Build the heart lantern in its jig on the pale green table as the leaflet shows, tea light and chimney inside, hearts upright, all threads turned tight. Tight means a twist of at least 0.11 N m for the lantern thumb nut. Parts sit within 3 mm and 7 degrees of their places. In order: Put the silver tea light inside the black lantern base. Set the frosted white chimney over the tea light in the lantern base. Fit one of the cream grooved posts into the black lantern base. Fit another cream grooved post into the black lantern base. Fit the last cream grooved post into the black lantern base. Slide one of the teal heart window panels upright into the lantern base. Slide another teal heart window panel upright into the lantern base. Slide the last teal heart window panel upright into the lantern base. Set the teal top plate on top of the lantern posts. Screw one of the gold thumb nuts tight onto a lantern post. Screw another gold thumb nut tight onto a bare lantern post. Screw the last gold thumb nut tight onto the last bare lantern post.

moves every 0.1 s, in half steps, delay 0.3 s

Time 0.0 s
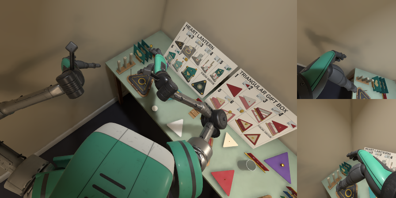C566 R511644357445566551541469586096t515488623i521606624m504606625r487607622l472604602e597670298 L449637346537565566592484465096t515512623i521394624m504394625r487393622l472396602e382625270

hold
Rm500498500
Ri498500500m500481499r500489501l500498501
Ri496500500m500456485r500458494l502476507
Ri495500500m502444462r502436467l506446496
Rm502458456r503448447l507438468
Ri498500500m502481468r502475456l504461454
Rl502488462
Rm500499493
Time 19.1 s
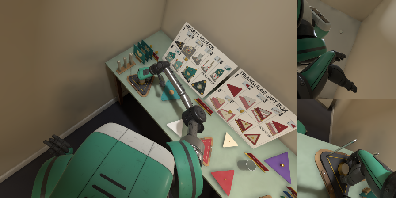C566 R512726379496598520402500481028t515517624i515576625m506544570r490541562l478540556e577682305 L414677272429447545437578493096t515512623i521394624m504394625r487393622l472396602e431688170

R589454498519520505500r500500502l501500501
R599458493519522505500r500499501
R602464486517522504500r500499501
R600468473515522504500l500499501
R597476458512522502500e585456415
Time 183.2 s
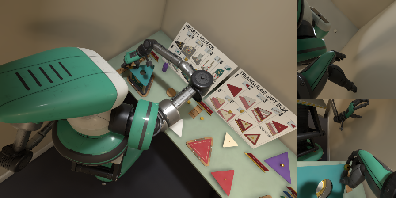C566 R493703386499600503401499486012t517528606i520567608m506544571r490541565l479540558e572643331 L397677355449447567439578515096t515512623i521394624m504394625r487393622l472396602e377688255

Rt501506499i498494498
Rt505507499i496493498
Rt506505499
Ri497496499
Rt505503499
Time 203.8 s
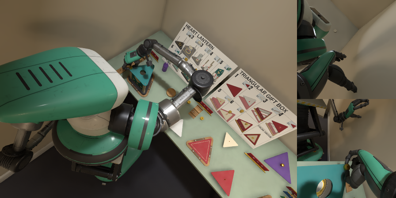C566 R493703386499600503401499486005t512533607i523563609m506544571r490541565l479540558e572643331 L397677355449447567439578515096t515512623i521394624m504394625r487393622l472396602e377688255

Rt502501499i500498499
Rt502498499i500502499
Rt501497500i499504500
hold
Ri500502500
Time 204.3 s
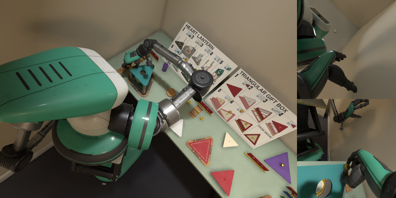C566 R493703387499600503401499486008t518531607i518563608m506544571r490541565l479540558e572643331 L397677355449447567439578515096t515512623i521394624m504394625r487393622l472396602e377688255

Rt499500500
Ri501500500
Rt500499500i499500500
R500500500t499498500i499501500m500499502r500500501l500500501
Rm500499503r500499501
Rt499503500i500498500l500499501
Rt500505500i501495500
Rt500505500
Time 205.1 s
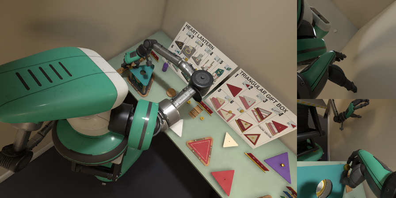C566 R493703386499600503401499486014t518527607i517568608m506544572r490541565l479540559e572643331 L397677355449447567439578515096t515512623i521394624m504394625r487393622l472396602e377688255

Rt500502500i501495500
Rt500498499i500499499
Rt500501498i500497498m500500498r500501499l500501499
Rt500502498m500500497r500500497l501500497
Rt500504499i500496499m500500497
Rm500500497r500500497l501500497
Ri501496499m500500497r500500497l500500497
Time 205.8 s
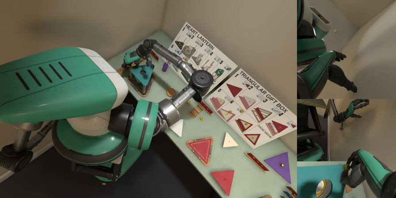C566 R493703386499600503401499486009t518529606i518563607m507543573r490540565l479539559e572643331 L397677355449447567439578515096t515512623i521394624m504394625r487393622l472396602e377688255

Rm500500497
Rm500500497r500500497l500501498
hold
Rt500503499m500500497r500501498l500501498
hold
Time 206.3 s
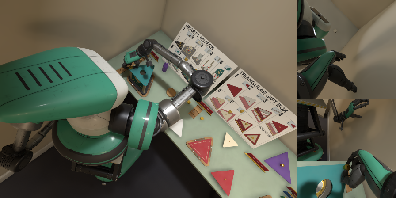C566 R493703386499600503401499486008t518530606i518563608m507543568r490540561l479539554e572643331 L397677355449447567439578515096t515512623i521394624m504394625r487393622l472396602e377688255

hold
Rm500501499r500501499l500501499
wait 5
R500500497
hold
hold
Rt500505499
Rt500500499i500502499m500500502r500500502l500500501
Rt500497500i500505500m500500503l500499502
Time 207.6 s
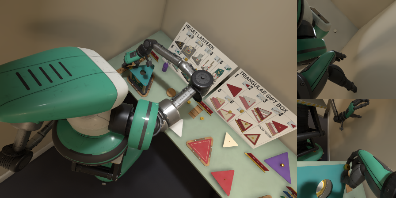C566 R493703386499600503401499486008t517530606i518563608m507544565r490541558l478541552e572643331 L397677355449447567439578515096t515512623i521394624m504394625r487393622l472396602e377688255

Rt498498500i503504500m500500503r500499503
R500500500t493499500i507501500m500500503l501499502
Rt489501500i511497500r500499502l501500502
Rt489503500i510496500m500500502r500500502
Rt493504500i505495500
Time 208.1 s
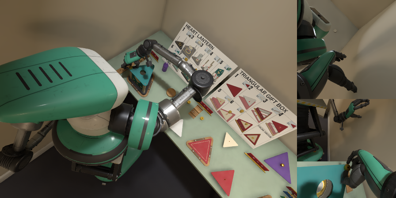C566 R493703386499600503401499486013t516528606i520567608m507544567r490541560l478540554e572643331 L397677355449447567439578515096t515512623i521394624m504394625r487393622l472396602e377688255

Rt499506499i500494499m500500501l500500501
Rt504507499i496493499m500500501r500500501
Rt505507499i496493499
Rt505504500i497496499m500500501r500500501l500500501
Rt505503499i497497498
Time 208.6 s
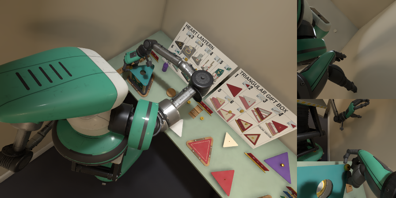C566 R493704386499600503401499486004t505533606i530560607m507544570r490541562l479540556e572643331 L397677355449447567439578515096t515512623i521394624m504394625r487393622l472396602e377688255

Rt506502498i496498498r500500501
Rt507502498i495498498
Rt508502498i495498498
Rt508502498i495497498
Rt508502498i495496498m500500501
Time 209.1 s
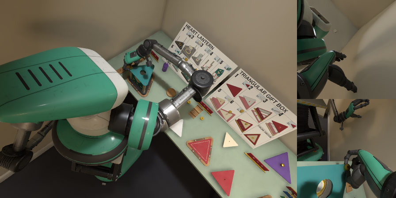C566 R493703386499600503401499486003t508534607i526560608m507544571r490541564l478540557e572643331 L397677355449447567439578515096t515512623i521394624m504394625r487393622l472396602e377688255

Rt507503498
hold
Rt503497499i499502499
Rt502496499i499504499
Rt500497500i500504500
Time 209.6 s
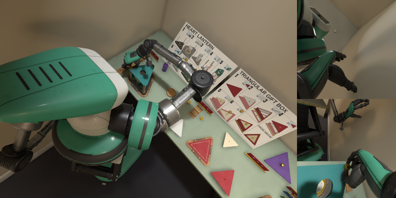C566 R493703386499600503401499486007t517532607i518563608m507544572r490540564l478540557e572643331 L397677355449447567439578515096t515512623i521394624m504394625r487393622l472396602e377688255

Rt494498500i505502500
Rt488501500i510499500
Rt486503500i512496500
Rt490504500i508495500
Rt497505500i503494500
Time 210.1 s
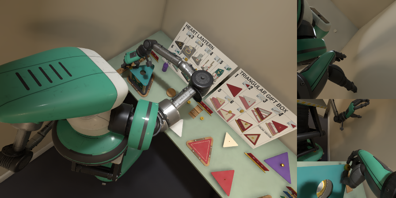C566 R493704386499600503401499486013t516528606i520567608m507544572r490540564l478540557e572643331 L397677355449447567439578515096t515512623i521394624m504394625r487393622l472396602e377688255

Rt503507499i498493499
Rt505507499i496493498
Rt505505499
Rt505503499i497497499
Rt505503499i496498499
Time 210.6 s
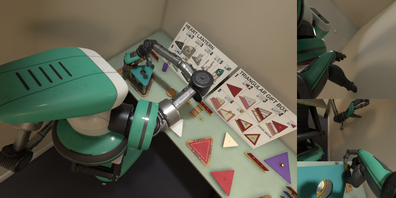C566 R493704386499600503401499486002t506534606i529559607m507544572r490540564l478540557e572643331 L397677355449447567439578515096t515512623i521394624m504394625r487393622l472396602e377688255

Rt506502498i495498498
Rt507502498i495498498
Rt508502498i495498498
Rt508502498i495497498
Rt508503498i496496498
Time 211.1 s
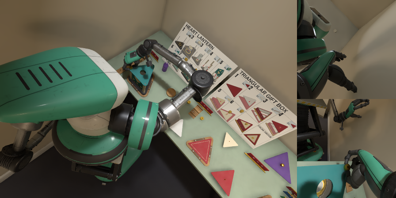C566 R493703386499600503401499486004t509534607i525561608m507544572r490540564l478540557e572643331 L397677355449447567439578515096t515512623i521394624m504394625r487393622l472396602e377688255

hold
Rt503498500i498500500
Rt502497499i499504499
Rt501496499
Rt497498499i503503499
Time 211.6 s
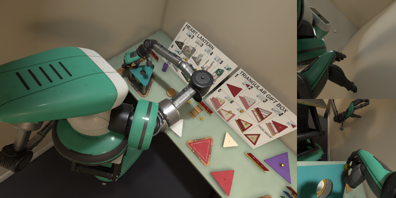C566 R493703386499600503401499486007t518532607i518563608m507544572r490540564l478540557e572643331 L397677355449447567439578515096t515512623i521394624m504394625r487393622l472396602e377688255

Rt491500500i508500500
Rt487502500i512497500
Rt487503500i510495500
Rt494504500i505495500
Rt500506500i499493500
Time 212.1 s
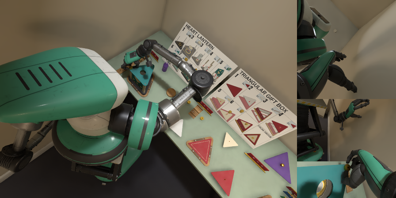C566 R493704386499600503401499486012t513528606i523567607m507544572r490540564l478540557e572643331 L397677355449447567439578515096t515512623i521394624m504394625r487393622l472396602e377688255

Rt505508499i496493499
Rt506506499i496494498
hold
Rt505503499i497497499
Rt506502498i496498498
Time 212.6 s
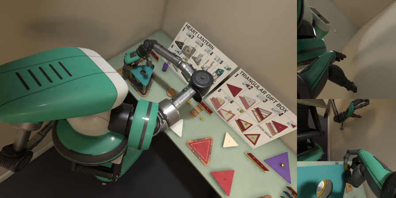C566 R493704386499600503401499486002t506534607i528559607m507544572r490540564l478540557e572643331 L397677355449447567439578515096t515512623i521394624m504394625r487393622l472396602e377688255

Rt507502498i495498498
Rt508502498i495498498
Rt508502498i495497498
Rt508502498i495496498
Rt507503498
Rt504498500i498500500
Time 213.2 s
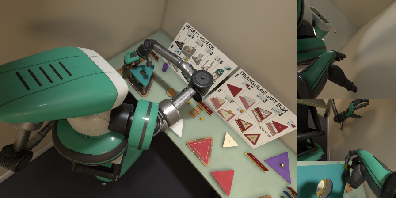C566 R493703386499600503401499486004t511533607i524562608m507544572r490540564l478540557e572643331 L397677355449447567439578515096t515512623i521394624m504394625r487393622l472396602e377688255

Rt503497500i499502500
Rt502496499i499505500
Rt499497499i501504499
Rt493499499i506502499
Rt488501500i511498500
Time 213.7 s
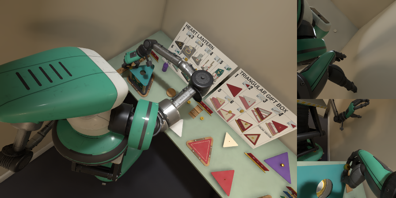C566 R493704386499600503401499486009t518530607i518564608m507544572r490540564l478540557e572643331 L397677355449447567439578515096t515512623i521394624m504394625r487393622l472396602e377688255

Rt487503500i512495500
Rt491504500i507494500
Rt497506500i501494499
Rt503507500i497493499
Rt505508499i496493499
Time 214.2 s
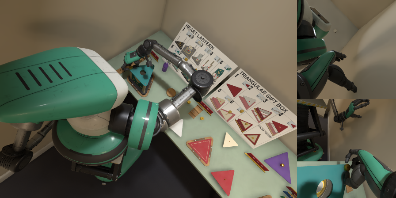C566 R493704386499600503401499486011t508529606i528566608m507544572r490540564l478540557e572643331 L397677355449447567439578515096t515512623i521394624m504394625r487393622l472396602e377688255

Rt505505499
Rt505503499i497497499
Rt505502498i496498498
Rt506502498i495498498
Rt507502498i495499498
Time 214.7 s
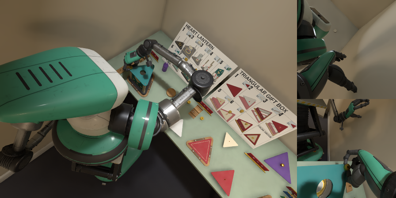C566 R493703386499600503401499486001t506535607i528558608m507544572r490540564l478540557e572643331 L397677355449447567439578515096t515512623i521394624m504394625r487393622l472396602e377688255

Rt508502498i495498498
Rt508502498i496497498
Rt507502498i496496498
Rt506503498
Rt503497500i498501500
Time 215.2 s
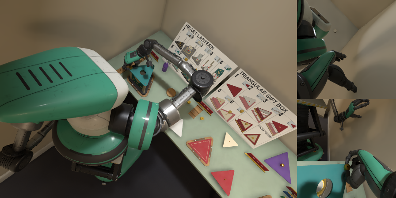C566 R493703386499600503401499486004t511534607i523562608m507544572r490540564l478540557e572643331 L397677355449447567439578515096t515512623i521394624m504394625r487393622l472396602e377688255

Rt503496500i500505500
Rt502496500i501505500
Rt497498499i505503499
Rt491500500i508499500
Rt488502500i511496500
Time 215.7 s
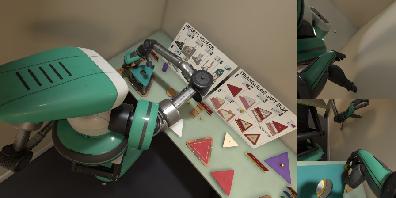C566 R493704386499600503401499486009t516530607i518564608m507544572r490540564l478540557e572643331 L397677355449447567439578515096t515512623i521394624m504394625r487393622l472396602e377688255

Rt490504500i507495500
Rt496505499i503494499
Rt502507499i498493499
Rt505508499i496493499
Rt505505499
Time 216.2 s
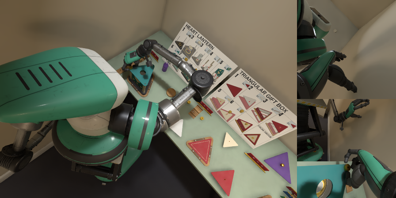C566 R493704386499600503401499486010t505530607i530564608m507544572r490540564l478540557e572643331 L397677355449447567439578515096t515512623i521394624m504394625r487393622l472396602e377688255

Rt505504499
hold
Ri498497498
Rt505503498i497497498
hold
Ri497498498
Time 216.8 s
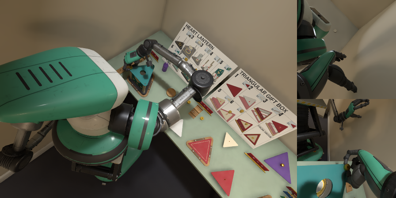C566 R493703386499600503401499486002t507534607i528559608m507544572r490540564l478540557e572643331 L397677355449447567439578515096t515512623i521394624m504394625r487393622l472396602e377688255

Rt505503499i497497498
hold
hold
Rt502499499i500500499
Rt501497500i502504500
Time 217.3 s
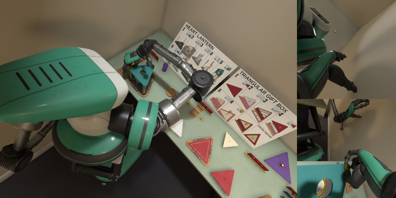C566 R493703386499600503401499486003t507534607i526560608m507544572r490540564l478540557e572643331 L397677355449447567439578515096t515512623i521394624m504394625r487393622l472396602e377688255

Rt500496500i502505500
Rt502496500i500505500
Rt505497500i496504500
Rt508498500i493503500
Rt508499500i493501500
Rt499500500i500500501
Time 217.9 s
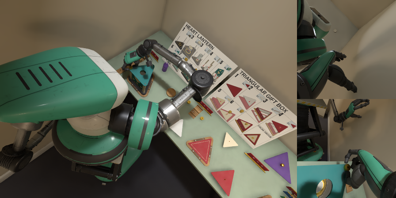C566 R493704386499600503401499486010t508530607i527565608m507544572r490540564l478540557e572643331 L397677355449447567439578515096t515512623i521394624m504394625r487393622l472396602e377688255

Rt502498500i498501500m500500502r500500502l500500501
Ri498501500l500500502
Rt503500500i497499500
R500500500497500497500i498498500
R500500500494500498500t501502500l501499501
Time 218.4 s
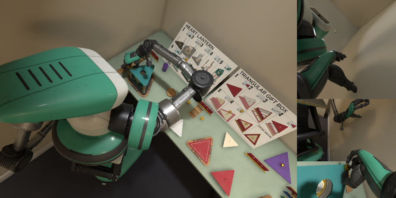C566 R493704386499600503401499486013t514527607i521568608m507544572r490540564l478540557e572643331 L397677355449447567439578515096t515512623i521394624m504394625r487393622l472396602e377688255

R499498502494500498500t501505500i500495500
Ri501495500
R500500500t500503500i500495500
Rt500498499i500499499
Rt500503497i501494497m500499499r500500499l500500499
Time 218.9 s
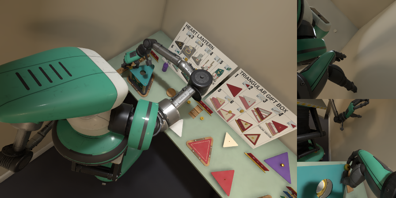C566 R493704386500600500401500486012t517528607i517566608m507544574r490540566l479539559e571643332 L397677355449447567439578515096t515512623i521394624m504394625r487393622l472396602e377688255

Rt501510495i502488494m500500497r500500497l500500497
Rt502516492i503484491
Rm500500497r500500497
R500498500500504500500t502517493i503484492m500500497r499500497l501500498
R500498500500510500500t502516493m500500497l501501498
R501498498500514500500i503484491m500500497r500500497l501501498
R501500498500518500500m500500497r500501497l500500498
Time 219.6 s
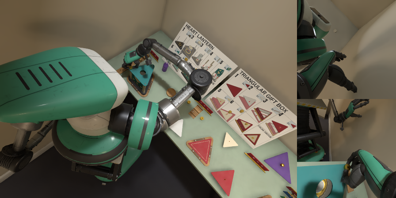C566 R493704386500600499401500486007t517531605i518562607m507544571r491540563l479539557e571643332 L397677355449447567439578515096t515512623i521394624m504394625r487393622l472396602e377688255

R501500498502520501500
R501500498502520501500m500500497r500501497l500500498
R500500500500520500500
R500500500500520500500
R500500500500522500500t504516492m500501498r499501499l500501499
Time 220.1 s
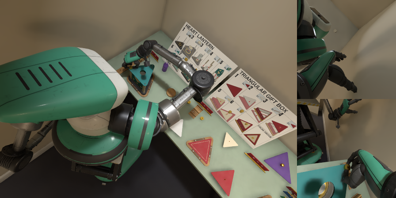C566 R493704386500600500400500499006t516531606i518562608m507544566r490541559l479540554e573642329 L397677355449447567439578515096t515512623i521394624m504394625r487393622l472396602e377688255

R500500500500522500500e507486488
R501500498500520500500
R501500498502520501500
R500500500502520501500
R500500500500522500500
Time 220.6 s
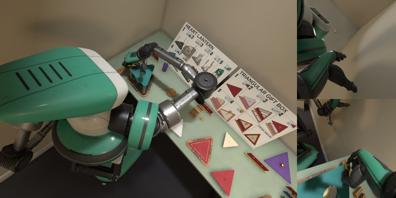C566 R493704386501600499401501517007t516531606i518561608m507545563r490542557l478541552e575640327 L397677355449447567439578515096t515512623i521394624m504394625r487393622l472396602e377688255

R500500500500522500500
R500500500500520500500
R501500498502518501500
R501500498502516501500
R500500500500514500500e501488496
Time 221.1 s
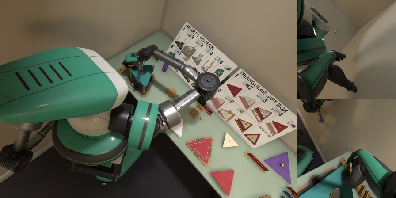C566 R493703386501600499406501535007t516531606i518562608m507545563r490542557l478541552e576638324 L397677355449447567439578515096t515512623i521394624m504394625r487393622l472396602e377688255

R500500500500510500500
hold
hold
Rt505513494i502486493r500501499l500501499
Rt502505498i501494498l500501500
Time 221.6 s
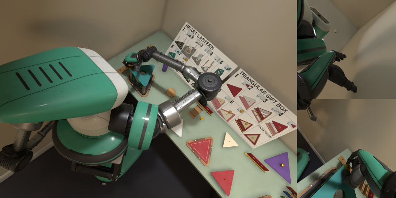C566 R493703386501600500411501546007t515531606i518562608m507545562r490542557l478541552e576635323 L397677355449447567439578515096t515512623i521394624m504394625r487393622l472396602e377688255

Rt500499500i501500500r500499500l500499500
Ri501501500r500499501l500499501
Rt500498500i500502499
Rt500497500
Rt500494501i499505499m500500501r500500501
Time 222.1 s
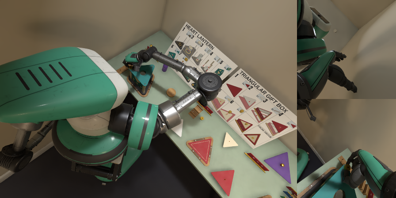C566 R493703386500600500411500546008t515531607i518562609m507545562r490542556l478542551e576635323 L397677355449447567439578515096t515512623i521394624m504394625r487393622l472396602e377688255

Rt501494500i499506500m500499505r500498503l501498503
Rt502497500i499505500m500499506r500499506
Ri499502500m500500506l501499506
Ri499500500m500500506r500500503
Rm500500505r500500502
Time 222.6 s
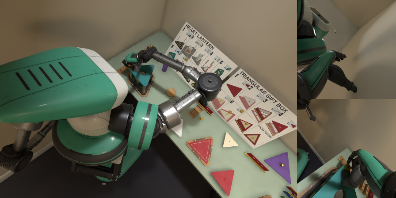C566 R493704386500600500411500547017t515524607i518569608m507544565r490540559l478540553e576635323 L397677355449447567439578515096t515512623i521394624m504394625r487393622l472396602e377688255

Ri500499500m500499504r500500502l500500502
Rr500500502
Rr500500502
R500496500
R500478500
R504456498t500498500i500503500
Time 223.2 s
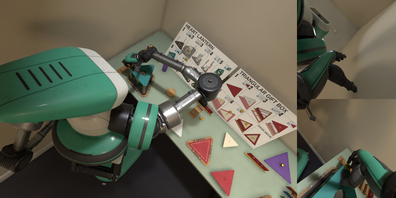C566 R493704386500600500412500547017t517524607i517569608m507543574r490540565l478539559e576635323 L397677355449447567439578515096t515512623i521394624m504394625r487393622l472396602e377688255

R524446489505498497500
R552450478511494493500t500498500e529488439
R580470465516490493500e541504412
R598494456520488491500
R609512452522486489500
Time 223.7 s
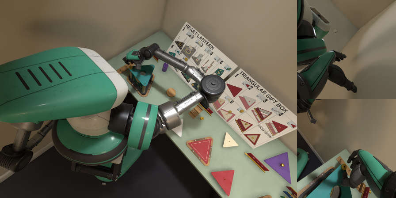C566 R496695385502600502411500546019t517523607i517571608m507543574r490540566l478539560e578634320 L397677356449447567439578515096t515512623i521394624m504394625r487393622l472396602e377688255

R609516452520486488500
R609518452518486491500
R609520452515488491500
R610524453509488492500
R609526455502486494500
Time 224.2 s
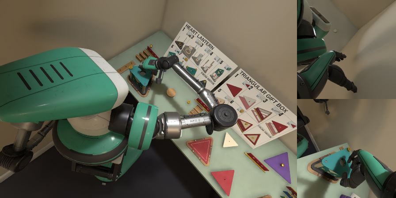C566 R522695374508597521407500536020t517522607i517572608m507543574r490540566l478539560e588641292 L397677355449446567439578515096t515512623i521394624m504394625r487393622l472396602e377688255

R609530458497486497500
R608532459493486499500
R608534459487488500500
R610536461483488502500
R610538461479488504500
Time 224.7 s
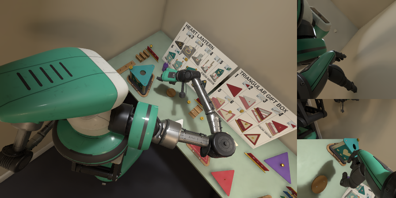C566 R550701363509596528403502525020t517522607i517572608m507543574r490540566l478539560e586652267 L397677355449446567439578515096t515512623i521394624m504394625r487393622l472396602e377688255

R607540461475488505500
R606542462475488505500
R602548464475488505500
R585562472479490504500
R565574478483492502500
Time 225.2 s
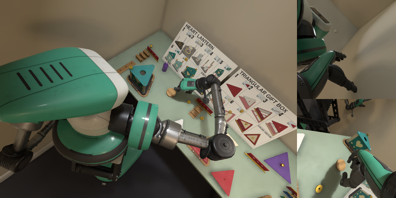C566 R577711352503599513401501514020t517522607i517572608m507543574r490540566l478539560e586652265 L397677355449447567439578515096t515512623i521394624m504394625r487393622l472396602e377688255

R537570486
R514554493
R503532497
R500512500
hold
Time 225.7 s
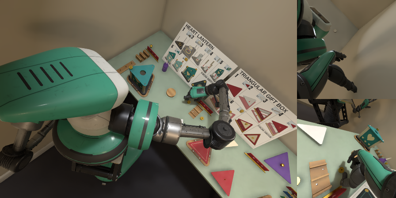C566 R593727346499600500400499507020t517522607i517572608m507543574r490540566l478539560e588650276 L397677355449447567439578515096t515512623i521394624m504394625r487393622l472396602e377688255

hold
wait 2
R499510502498498499500
R497522503e502496517
R499526504e502494517
R500520503
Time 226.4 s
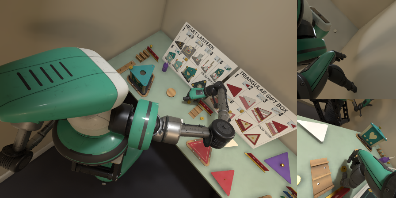C566 R594729346500600500400500507020t517522607i517572608m507543574r490540566l478539560e588651278 L397677355449447567439578515096t515512623i521394624m504394625r487393622l472396602e377688255

R500512500
R498504499
hold
hold
R500502500
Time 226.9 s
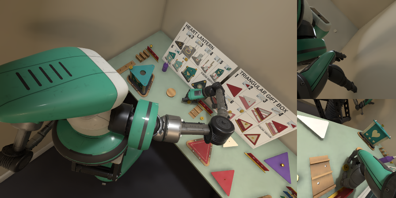C566 R593734347501600499400501507020t517522607i517572608m507543574r490540566l478539560e588650281 L397677355449447567439578515096t515512623i521394624m504394625r487393622l472396602e377688255

R500508500
R500510500
R500512500
R500512500501500498500
R500512500
R500500500500500500500
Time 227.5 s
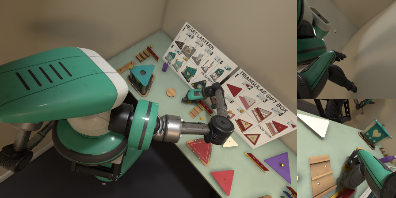C566 R593736347500600499400501507020t517522607i517572608m507543574r490540566l478539560e588650282 L397677355449447567439578515096t515512623i521394624m504394625r487393622l472396602e377688255

Ri499501501
hold
hold
hold
hold
